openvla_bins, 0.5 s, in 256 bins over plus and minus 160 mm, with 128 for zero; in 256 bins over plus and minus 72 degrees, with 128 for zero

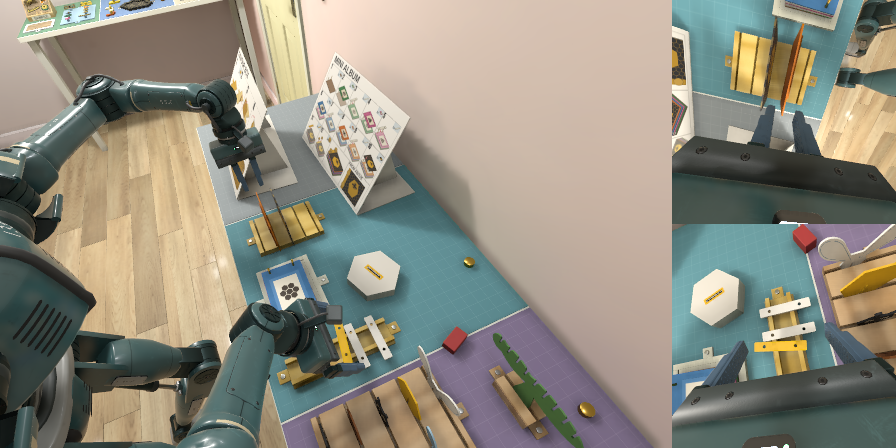R 14 211 669, 61 29 74, 39 71 -59, 108. L -201 -99 866, 20 74 64, -91 37 -16, 26. Base. Camera 711, -7 -66 -75

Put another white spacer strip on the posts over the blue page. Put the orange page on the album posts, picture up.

130 129 129 126 131 126 249 128 128 128 128 128 128 61 128 128 128
